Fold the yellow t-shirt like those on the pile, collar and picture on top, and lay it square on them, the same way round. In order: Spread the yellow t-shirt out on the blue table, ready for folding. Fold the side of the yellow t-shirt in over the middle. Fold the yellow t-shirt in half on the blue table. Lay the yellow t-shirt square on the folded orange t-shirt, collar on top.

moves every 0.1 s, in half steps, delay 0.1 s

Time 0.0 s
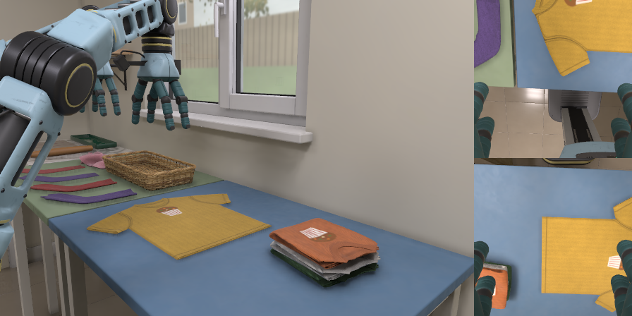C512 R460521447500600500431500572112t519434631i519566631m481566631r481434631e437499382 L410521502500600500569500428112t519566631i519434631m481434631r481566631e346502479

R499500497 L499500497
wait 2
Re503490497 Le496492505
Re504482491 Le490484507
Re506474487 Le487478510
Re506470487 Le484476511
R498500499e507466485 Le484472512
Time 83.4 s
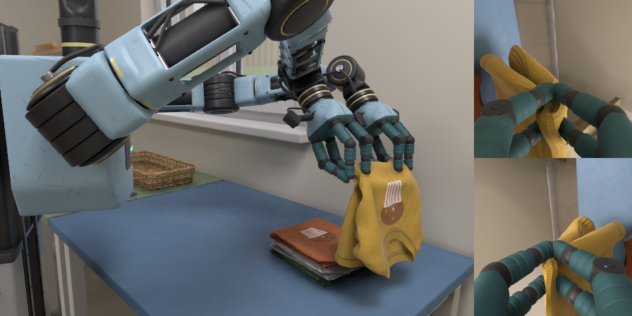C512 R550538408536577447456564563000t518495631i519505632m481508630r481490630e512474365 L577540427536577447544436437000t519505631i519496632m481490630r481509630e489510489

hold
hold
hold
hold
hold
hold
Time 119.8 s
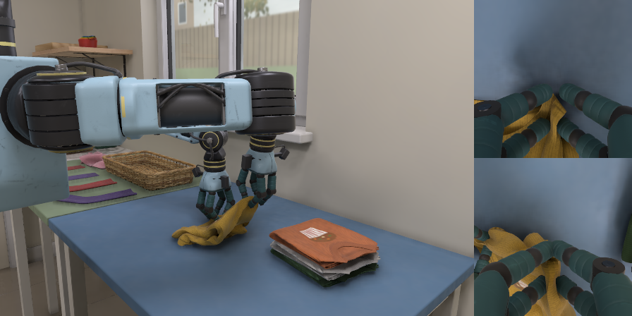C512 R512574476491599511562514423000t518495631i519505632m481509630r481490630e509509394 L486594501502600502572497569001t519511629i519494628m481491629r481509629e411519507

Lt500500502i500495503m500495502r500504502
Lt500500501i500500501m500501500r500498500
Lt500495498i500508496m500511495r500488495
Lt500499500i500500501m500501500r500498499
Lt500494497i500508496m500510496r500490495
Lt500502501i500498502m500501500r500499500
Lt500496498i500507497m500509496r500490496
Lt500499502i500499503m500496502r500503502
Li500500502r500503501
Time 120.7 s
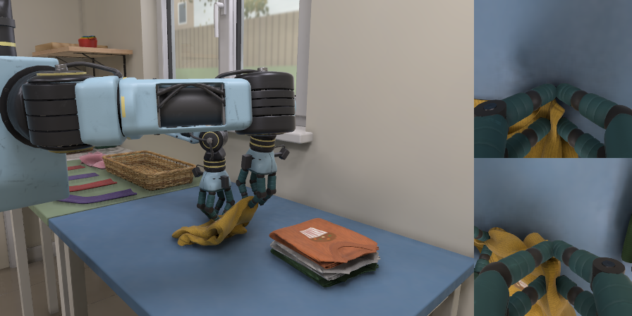C512 R512574476491599511562514423000t518495631i519505632m481509630r481490630e509509394 L486594501502600502572497569000t519509629i519496629m481491630r481509630e411519507

Li500501502
Lt500496500i500504500
Lt500494499i500505500
Lt500494499
Lt500493499
Lt500493499m500499500
Lt500495498i500506497m500504499r500497499
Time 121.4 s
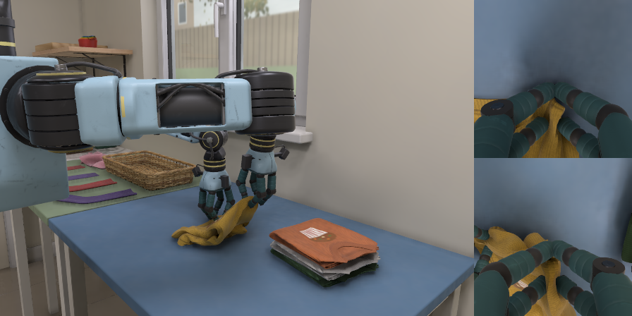C512 R512574476491599511562514423000t518495631i519505632m481509630r481490630e509509394 L487593501502600502572497569000t519507633i519495632m481488631r481512631e411518506

Lt500487493i500519490m500517493r500484493
Lt500479487i500530480m500527485r500473485
Lt500476485i500535475m500530481r500470481
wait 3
R499488497499500497500 L498488499
R500476496497500497500 L498476499
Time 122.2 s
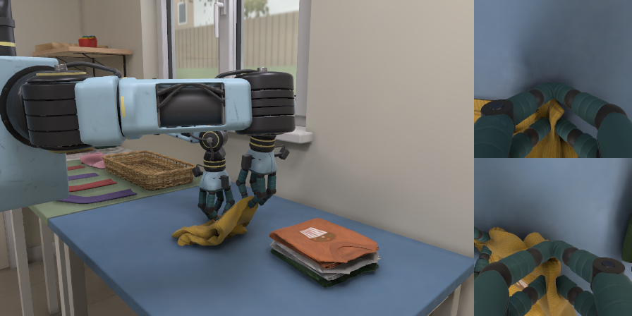C512 R512573476491599511562514423000t518495631i519505632m481509630r481490630e509509394 L486593501502600502572497569000t519505631i519496632m481492630r481509630e411518507

R500466496 L498464499
R500462496496500498500 L496458500
R500460496497500497500 L496456500
R502458496495500496500 L496454500499500502500
R502460495495500496500 L498454499
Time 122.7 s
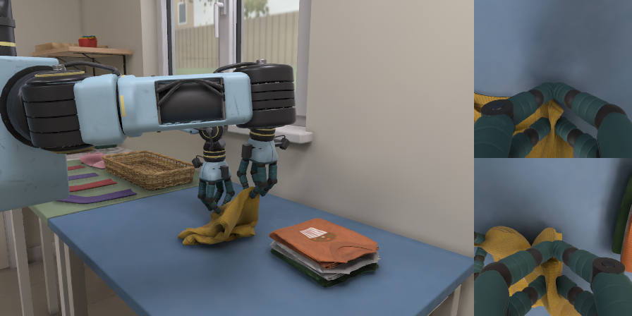C512 R513566475493599509562511423000t518495631i519505632m481509630r481490630e509506394 L486585501502600502572497569000t519505631i519496632m481492630r481509630e410514508

R502460495495500498500 L498454499497500501500
R500460496495500498500 L498454499
R500460496495500496500e494474508 L497454501
R500462496495500496500e494476508 L496454500499500502500
R500464496 L496454500
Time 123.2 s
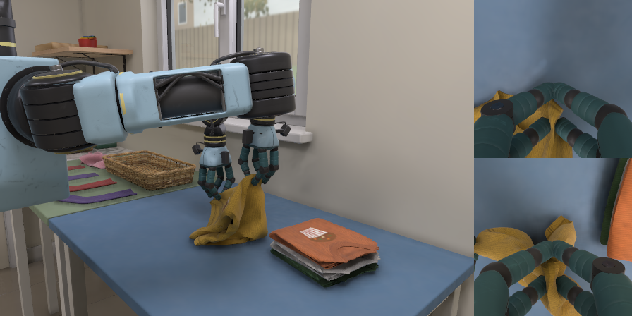C512 R513558474496600505563507422000t518495631i519505632m481509630r481490630e509501394 L487575501502600501572498570000t519505631i519496632m481492630r481509630e410510509

R499466497495500496500 L496458500
R499466497 L498460499
R499470497495500496500 L498462499497500501500
R499472497 L496464500
R499474497496500498500 L496466500
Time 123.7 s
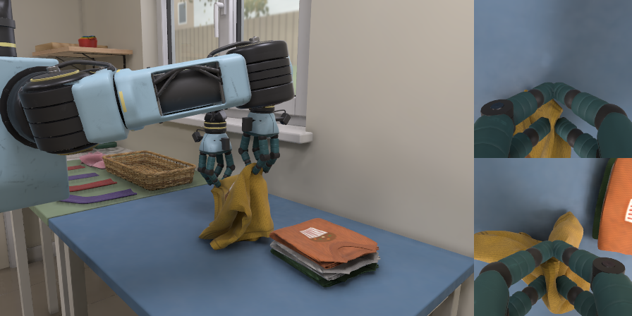C512 R514551473498600503563503422000t518495631i519505632m481509630r481490630e508498395 L486567501501600500572499570000t519505631i519496632m481492630r481509630e410506509

R499476497496498498500 L496468500
R496480498 L496472500
R496484498497500497500 L497476501
R496488498 L497482501
R498490499 L496486500
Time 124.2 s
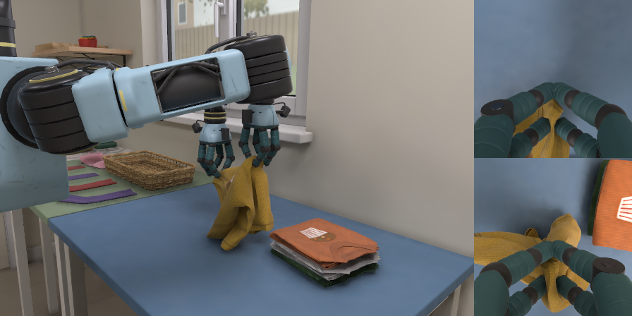C512 R514547473499600501563501422000t518495631i519505632m481509630r481490630e507496396 L486562501500600500572500570000t519505631i519496632m481492630r481509630e409504509

L495492502
R495496502 L491496505
R487504510 L486500511
R478512519 L478504519
R471520526 L470510528
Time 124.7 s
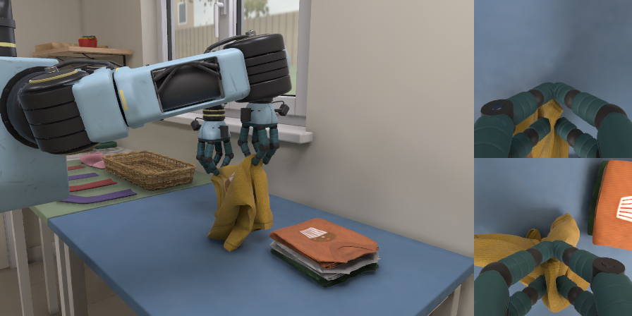C512 R513547474500600501563500422000t518495631i519505632m481509630r481490630e507496397 L485561502500600500572500570000t519505631i519496632m481492630r481509630e408503509

R466524533 L462514536
R463528534 L460514535499500502500
R463528534 L461516533
R466528531 L464518532
R466530531 L466520533
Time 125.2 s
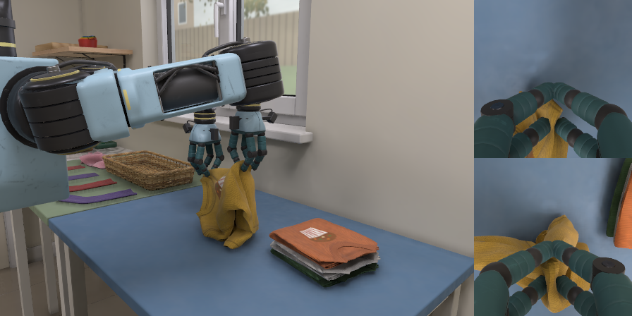C512 R506553481500600500563500422000t518495631i519505632m481509630r481491630e505498403 L478564510500600500572500570000t519505631i519496632m481492630r481509630e402504515

R464534532 L465522535
R464534532 L462524536
R464536532 L460526535
R464538532 L461528533
R464538532 L464528532
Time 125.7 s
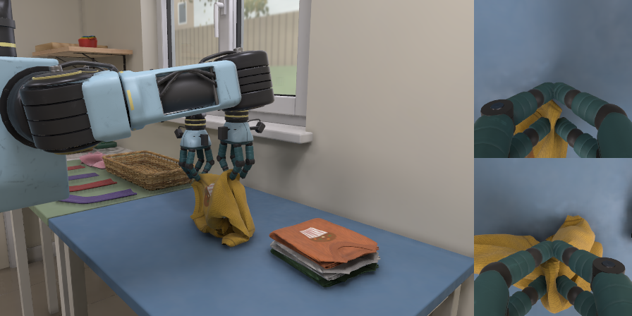C512 R498561489500600500563500422000t518495631i519505632m481509630r481491630e501502412 L470570518500600500572500570000t519505631i519496632m481492630r481509630e393506521

R466538531 L466528533
R467536529 L466528533
R468536527 L466528531e473504512
R469536526 L468528527e478504510
R472534525 L469526526e478510510
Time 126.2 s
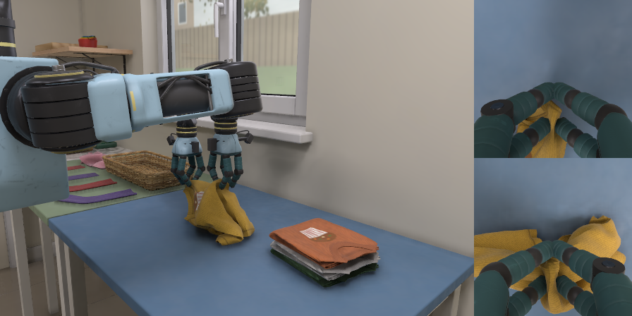C512 R492569495500600500563500422000t518495631i519505632m481509630r481490630e498505418 L463575525500600500572500570000t519505631i519496632m481492630r481509630e388508524

R474532524 L472524525e481514509
R475530522 L475522522e482512507
R477528518 L476520520
R479528517 L477518516
R480526515 L480516515
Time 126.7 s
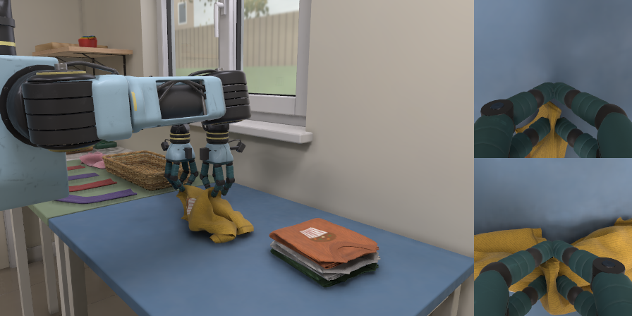C512 R487576501500600500563500422000t518495631i519505632m481509630r481491630e493509425 L457581530500600500572500570000t519505631i519496632m481492630r481509630e382510526

R481524513 L480516515
R482522512 L483516514
R484520512 L483514514
R486520511 L484512512
R487520510 L486512511
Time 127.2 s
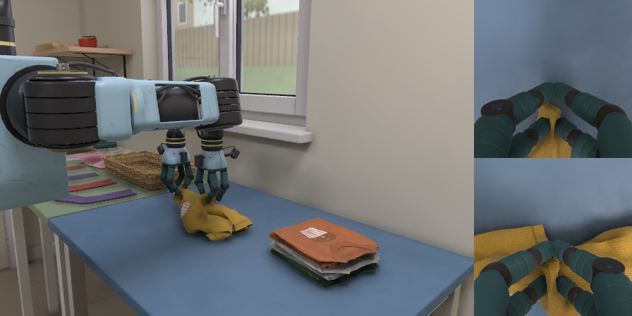C512 R483581504500600500563500422000t518495631i519505632m481509630r481490630e489512428 L454585534500600500572500570000t519505631i519496632m481492630r481509630e379512527

R488518508 L487512510
R488518508 L487512510
R489516506 L488510508
R490516507 L488508508
R491514505 L490508507
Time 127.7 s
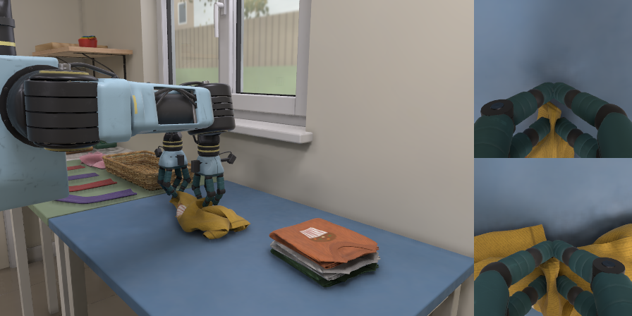C512 R481585506500600500563500422000t518495631i519505632m481509630r481490630e487514430 L451587536500600500572500570000t519505631i519496632m481492630r481509630e378512528

R491512505 L491508505
R492510503 L491506505
R493510501 L494504504
hold
L498500499
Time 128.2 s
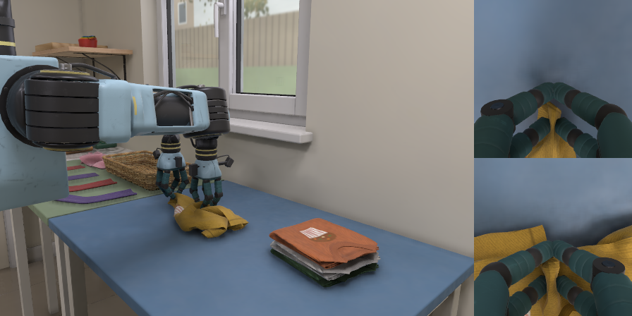C512 R479588508500600500563500422000t518495631i519505632m481509630r481490630e484516432 L450589538500600500572500570000t519505631i519496632m481492630r481509630e376513528

hold
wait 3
R502500495 L502498496
hold
hold
hold
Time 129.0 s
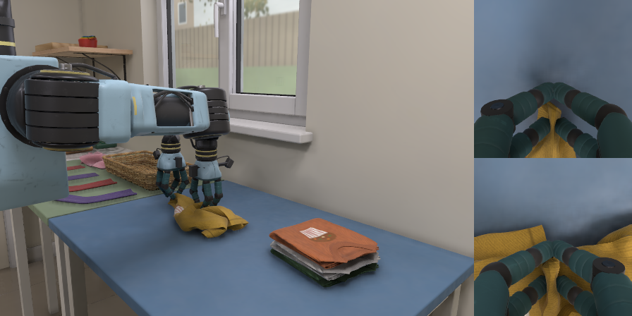C512 R479588507500600500563500422000t518495631i519505632m481509630r481490630e484517432 L450589537500600500572500570000t519505631i519496632m481492630r481509630e377513528

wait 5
Rt500522487i500467476m500472483r500528483
Rt500513492i500478486m500481490r500520490
R500498496t500501498i500496496m500494498r500506498
Rt500495500i500505499m500502501r500499501
Rt500495500i500506499
hold
R499498497t500496500i500505500m500503501r500498500
hold
